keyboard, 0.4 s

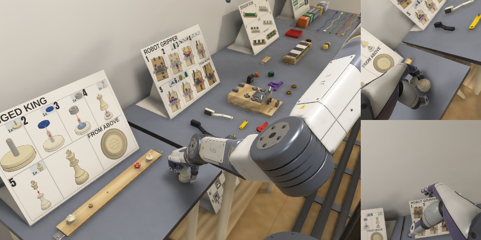R 132 227 1085, -68 66 -32, -53 -15 83, 96, tips 15 -12 123, 21 106 124, 4 106 125, -13 107 122, -28 104 102. L 41 694 702, 0 100 0, 51 0 -86, 44, tips 16 -18 124, 24 -78 126, 7 -76 125, -10 -40 63, -21 -38 57. Camera 719, 2 57 82, 100 -3 0

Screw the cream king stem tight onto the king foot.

L> a1 r3 w5 thumb -1 0 0 index -1 3 -1 middle 0 -1 0 ring 0 0 2 little 0 -1 1
